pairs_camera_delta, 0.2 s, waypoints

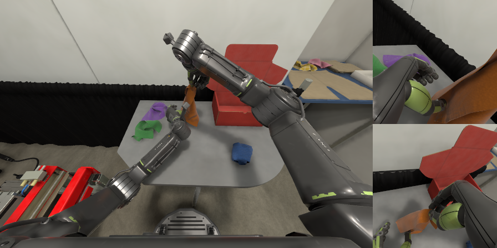R 29 -179 562, -18 51 84, 71 -53 47, 0, tips 16 46 122, 21 58 125, 4 55 124, -12 54 122, -28 55 109. L -38 -85 710, 37 -30 88, 89 38 -25, 44, tips 15 -18 124, 21 -77 125, 4 -76 126, -13 -77 122, -27 -79 110. Base. Head 0 48. Camera 1360, 0 -67 -74

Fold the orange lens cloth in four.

R: position x=-1 y=+1 z=+0 thumb thumb_x=+2 thumb_y=+14 thumb_z=-6 index index_x=-1 index_y=-11 index_z=-4 middle middle_x=+0 middle_y=-4 middle_z=-2 ring ring_x=+0 ring_y=+0 ring_z=+0 little little_x=+0 little_y=+0 little_z=+0 | L: position x=+4 y=+2 z=-1 rotation rx=-0.5 ry=+0.1 rz=+0.1 grip=-10 thumb thumb_x=+0 thumb_y=-10 thumb_z=-1 index index_x=+0 index_y=+6 index_z=+0 middle middle_x=+0 middle_y=+3 middle_z=-1 ring ring_x=+0 ring_y=+7 ring_z=+0 little little_x=+0 little_y=+7 little_z=+0 | base forward=-1 left=-1 turn_left=+0.0
